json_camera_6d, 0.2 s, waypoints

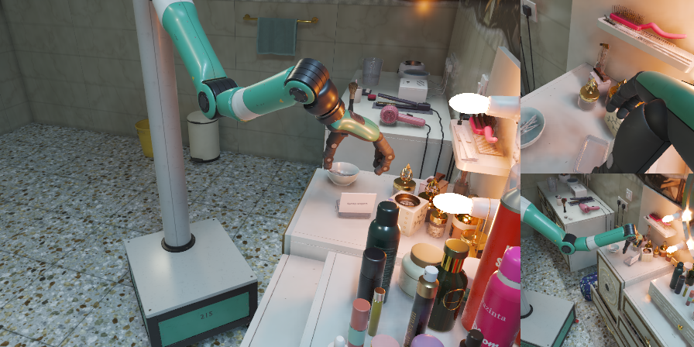R 225 -24 972, 2 74 67, 100 2 -6, 99, tips 21 -2 153, 30 118 154, 6 117 154. Camera 577, 0 -88 -47
{"arm": {"position": [0.225, -0.024, 0.972], "rotation": [0.055, -0.673, 0.738, 0.998, 0.021, -0.056], "gripper": 0.099, "thumb": [0.021, -0.002, 0.153], "index": [0.030, 0.118, 0.154], "middle": [0.006, 0.117, 0.154]}}

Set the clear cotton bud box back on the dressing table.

{"arm": {"position": [0.222, -0.031, 0.971], "rotation": [0.054, -0.677, 0.734, 0.998, 0.024, -0.052], "gripper": 0.099, "thumb": [0.021, -0.002, 0.153], "index": [0.030, 0.118, 0.154], "middle": [0.006, 0.118, 0.154]}}
